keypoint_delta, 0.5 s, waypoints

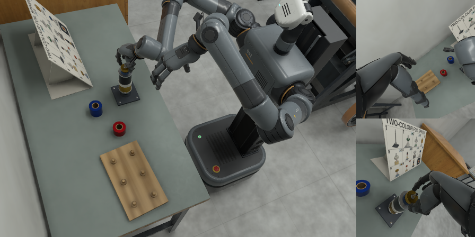R -71 1072 860, -1 100 -1, -68 0 74, 22, tips 15 20 124, 26 73 125, 6 44 64, -13 42 57. L 92 822 641, 0 100 0, 91 0 41, 96, tips 17 13 122, 29 -106 123, 6 -107 125, -18 -107 121. Base. Camera 2058, 12 86 50, 99 -14 0

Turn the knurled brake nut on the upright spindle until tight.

R498500499515501505487501495t501494500i500505500m500500511r500499509 L500500500 B500500500
